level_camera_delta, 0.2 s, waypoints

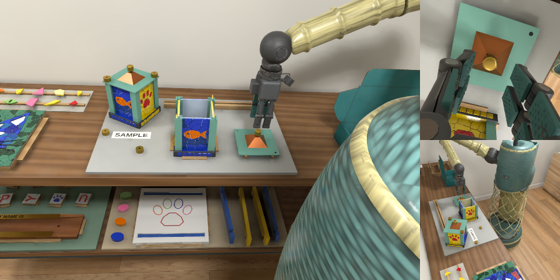R 197 533 765, -1 100 -1, 6 -1 -100, 46. Camera 1512, 4 64 77, 100 -7 0

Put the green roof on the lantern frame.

R504516501501501499500
